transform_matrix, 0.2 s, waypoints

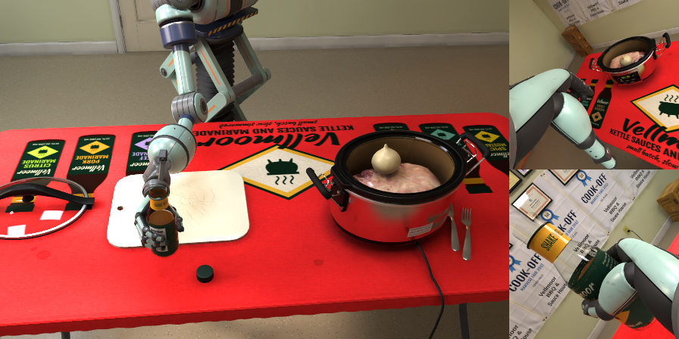R 590 -759 161, 99 -10 -9, -10 -99 1, 31, tips 15 22 122, 20 72 124, 4 64 125, -13 71 122. L 382 -50 515, 0 0 -100, -100 0 0, 96, tips 15 12 123, 21 -106 124, 4 -106 125, -13 -107 122. Camera 1198 -1227 956, -48 61 -63, 77 64 2
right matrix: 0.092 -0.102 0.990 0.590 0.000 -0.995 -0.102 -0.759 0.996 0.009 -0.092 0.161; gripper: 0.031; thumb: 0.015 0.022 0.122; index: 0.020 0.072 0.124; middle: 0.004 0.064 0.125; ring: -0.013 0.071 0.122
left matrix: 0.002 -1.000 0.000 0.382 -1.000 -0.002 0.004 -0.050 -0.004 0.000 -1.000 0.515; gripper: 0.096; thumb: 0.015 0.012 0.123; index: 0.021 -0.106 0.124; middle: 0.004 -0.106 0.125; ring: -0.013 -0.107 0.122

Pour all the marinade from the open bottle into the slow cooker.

right matrix: 0.099 -0.076 0.992 0.604 0.010 -0.997 -0.077 -0.735 0.995 0.017 -0.098 0.209; gripper: 0.016; thumb: 0.018 0.054 0.113; index: 0.020 0.052 0.120; middle: 0.005 0.053 0.121; ring: -0.013 0.063 0.120
left matrix: 0.002 -1.000 0.001 0.381 -1.000 -0.002 0.001 -0.048 -0.001 -0.001 -1.000 0.515
